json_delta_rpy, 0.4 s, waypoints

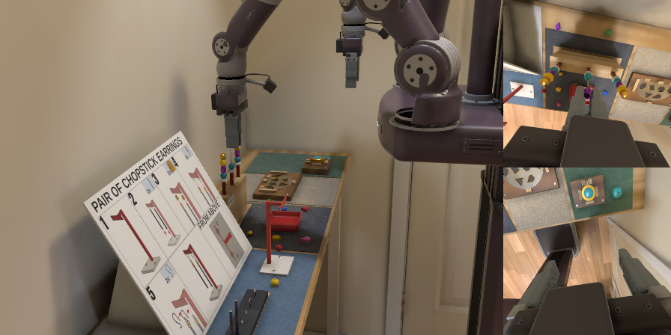R 239 -337 1082, 0 0 -100, 0 -100 0, 94. L 480 63 1004, 0 0 -100, -1 -100 0, 11. Base. Camera 117 1372 1389, 23 -92 -31, -97 -23 -2

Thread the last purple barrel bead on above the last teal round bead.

{"right": {"position": {"x": -0.2, "y": 0.0, "z": 0.0}}, "left": {"position": {"x": -0.5, "y": -0.8, "z": -27.7}, "rotation": {"roll": 0.0, "pitch": -0.1, "yaw": 0.0}, "grip": 0.00}, "base": {"forward": -0.1, "left": 0.0, "turn_left": 0.0}}
